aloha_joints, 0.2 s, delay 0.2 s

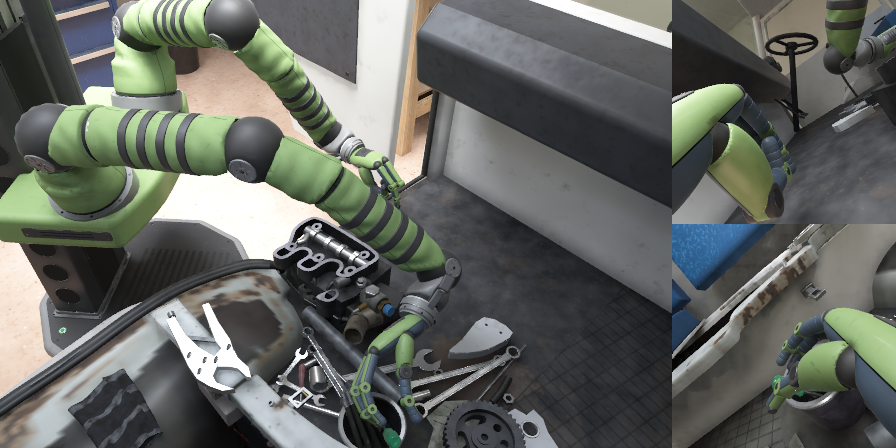R joints 8 72 -14 54 106 -94 29, 699 -612 111, 21 -91 -35, -97 -23 2, 40, tips 15 28 146, 23 83 144, 6 83 144. L joints -47 81 -47 107 -14 -84 29, 696 -82 65, 57 -51 -64, -45 46 -77, 0, tips 22 -47 91, 15 -41 144, 6 -33 81. Torso joints 326. Camera 612 -1008 868, -4 73 -69, 100 6 1
[-0.821, 1.418, -0.814, 1.859, -0.237, -1.474, 0.498, 0.00, 0.022, -0.047, 0.091, 0.015, -0.041, 0.144, 0.006, -0.033, 0.081, 0.147, 1.250, -0.246, 0.934, 1.844, -1.635, 0.501, 0.34, 0.015, 0.028, 0.146, 0.023, 0.083, 0.144, 0.006, 0.083, 0.144, 0.326]

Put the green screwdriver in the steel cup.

[-0.821, 1.418, -0.814, 1.859, -0.237, -1.474, 0.498, 0.00, 0.022, -0.047, 0.091, 0.015, -0.042, 0.144, 0.006, -0.033, 0.081, 0.112, 1.173, -0.242, 0.976, 1.843, -1.667, 0.466, 0.66, 0.015, -0.007, 0.144, 0.023, 0.089, 0.144, 0.006, 0.089, 0.144, 0.326]
